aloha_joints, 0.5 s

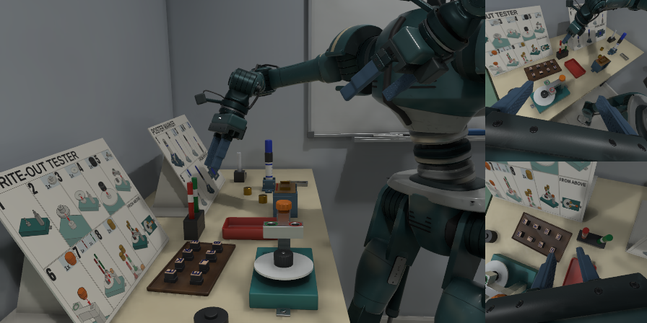R joints 69 65 -75 124 -121 75 61, 460 -250 199, 45 5 -89, 0 -100 -6, 36. L joints 33 54 -4 141 -79 81 -10, 322 133 370, 24 -76 -61, -97 -25 -6, 110. Torso joints 456. Base. Camera 804 661 402, -41 -89 -20, -90 43 -3
[0.568, 0.949, -0.077, 2.467, -1.371, 1.411, -0.169, 1.00, 1.198, 1.139, -1.312, 2.164, -2.117, 1.303, 1.068, 0.33, 0.456, 0.000, 0.000, 0.000]

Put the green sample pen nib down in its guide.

[0.569, 0.950, -0.078, 2.466, -1.371, 1.411, -0.169, 1.00, 1.006, 1.549, -1.362, 2.195, -2.235, 0.707, 0.701, 0.33, 0.456, 0.000, 0.000, 0.000]
